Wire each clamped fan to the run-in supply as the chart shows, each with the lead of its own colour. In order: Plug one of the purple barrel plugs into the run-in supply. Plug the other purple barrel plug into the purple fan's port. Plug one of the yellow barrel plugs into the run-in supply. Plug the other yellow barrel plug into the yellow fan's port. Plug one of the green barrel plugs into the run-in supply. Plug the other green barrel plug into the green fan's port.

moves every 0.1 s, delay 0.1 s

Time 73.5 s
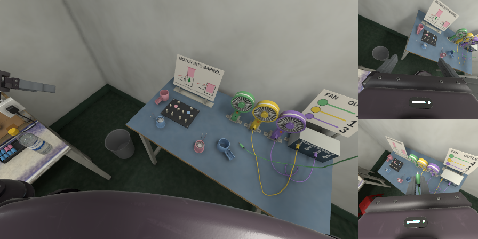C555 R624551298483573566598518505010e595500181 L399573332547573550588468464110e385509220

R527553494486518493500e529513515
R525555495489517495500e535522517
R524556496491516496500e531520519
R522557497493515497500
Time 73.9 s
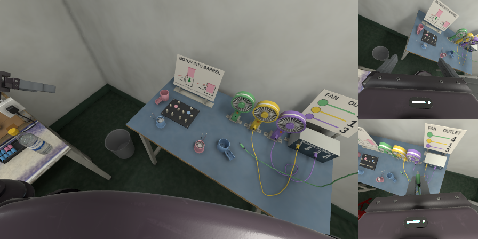C555 R636573295507586551597506477010e607505187 L399574332547573550588468464110e385509220

R521557498496514498500e521509523
R520556498497512499500e519508523
R520556498498511500500e520514523
R520557498499510500500e520520521
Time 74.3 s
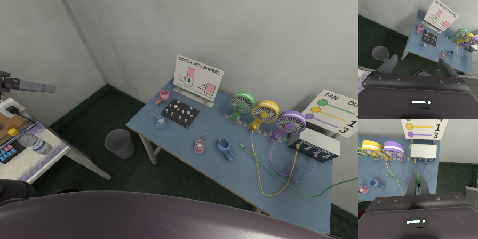C555 R645598294519589541590500457010e616510197 L399574332547573550588468464110e385509220

R521557498500508500500
R521556498500506500500
R520556499
R519556501
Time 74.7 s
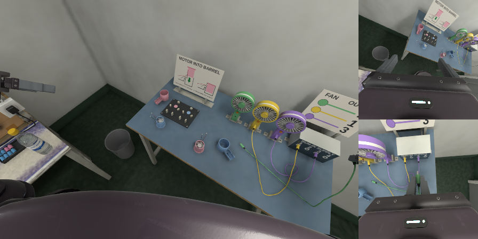C555 R654623293523590537584500446010e625520206 L399573332547573550588468464110e385509220

R520555503
R521555505
R521554508
R520548511
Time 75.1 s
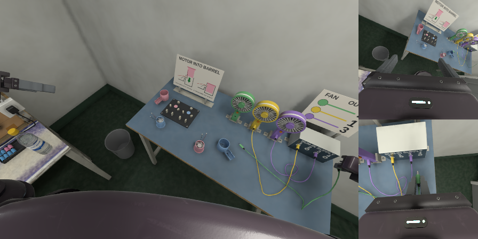C555 R664647295524590536584500446010e631536214 L399573332547573550588468464110e385509220

R518540514
R513527513
R508515510
R504506507
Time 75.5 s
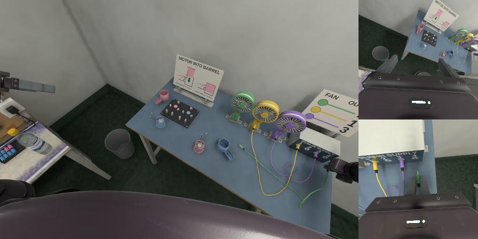C556 R671665300524590536584500446010e631554222 L399573332547573550588468464110e385509220

R502503504
R501501502
hold
hold
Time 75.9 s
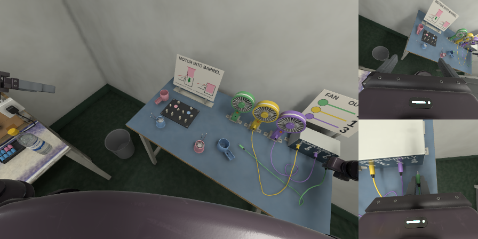C555 R673668302524590537584500446010e631557224 L399573332547573550588468464110e385509220

hold
R500499499
hold
R498499500
R497499500
R497499500
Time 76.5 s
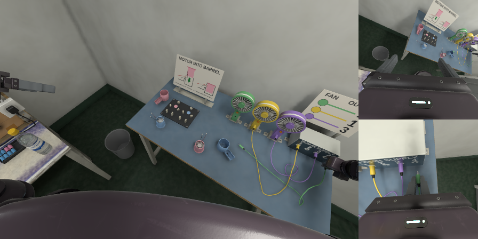C555 R673668303524590537584500446010e631557224 L399573332547573550588468464110e385509220

R498499500501501501500
R498499500
R499499499500500500500
hold
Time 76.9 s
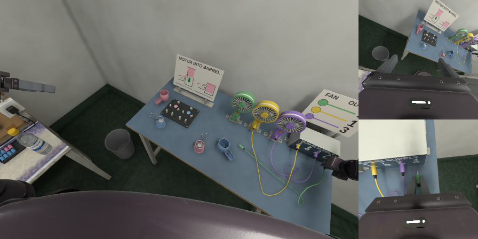C555 R672668303523590537584501445010e631557224 L399573332547573550588468464110e385509220

hold
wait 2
R498499500
hold
hold
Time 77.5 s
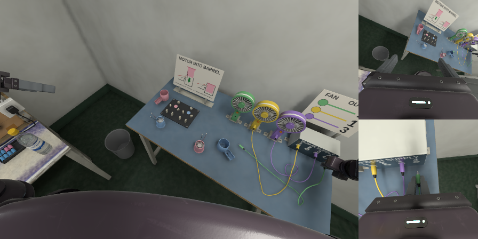C555 R672668303524590537584501445010e631557224 L399573332547573550588468464110e385509220

R499498499
R500499500
R503499504
R506499509500499499500
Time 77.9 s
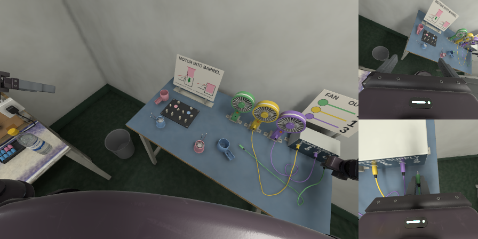C555 R672667303524590537584501445010e631557224 L399573332547573550588468464110e385509220

R507499511
R505500509
R505498507
R504498506
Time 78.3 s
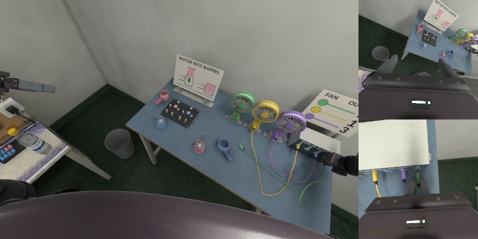C556 R675668308524590537584500446010e630561227 L399573332547573550588468464110e385509220

R503498506
R504497507
R505497508
R506497510
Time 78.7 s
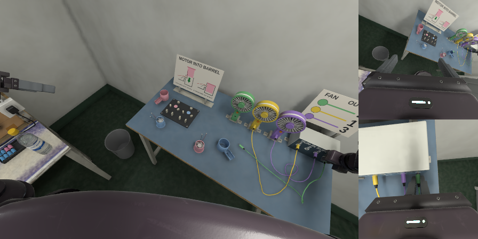C555 R676668310524590536584500446010e630563230 L399573332547573550588468464110e385509220

R506497509
R505497509
hold
hold
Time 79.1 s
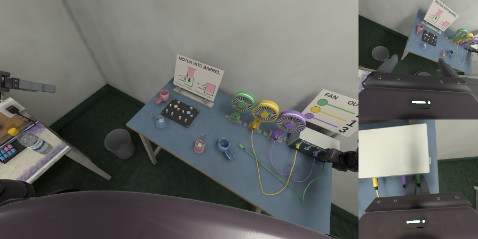C555 R677668311523591535584499446010e630565232 L399573332547573550588468464110e385509221

R503497505
R501497502
R499498499
R498498498
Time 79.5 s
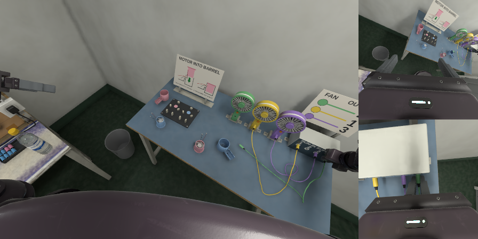C555 R677668311523590536584499446010e630564231 L399573332547573550588468464110e385509220

hold
hold
R498498498501500500515
hold
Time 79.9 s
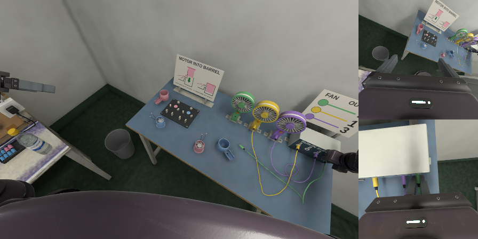C556 R676668310524590537584500446010e630563229 L399573332547573550588468464110e385509219

hold
hold
R498497498
hold
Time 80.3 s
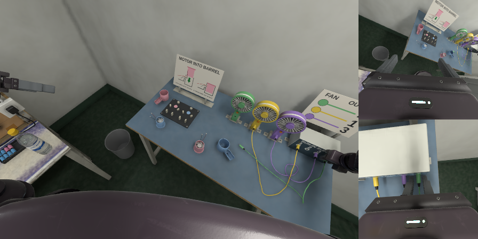C556 R676667310524590537584500446025e630563228 L399573332547573550588468464110e385509219

R499499498
R497494495
R493486492
R482476489499497500500
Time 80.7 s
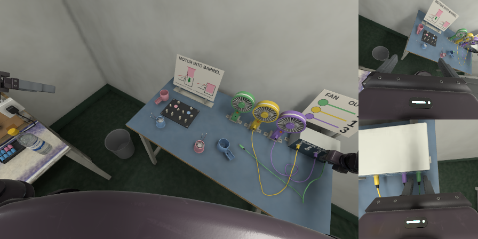C556 R676667309524590537584500446025e630561227 L399573332547573550588468464110e385509220

R471471488499493499500
R459472493498488498500
R448478499497483498500
R444486507498479499500
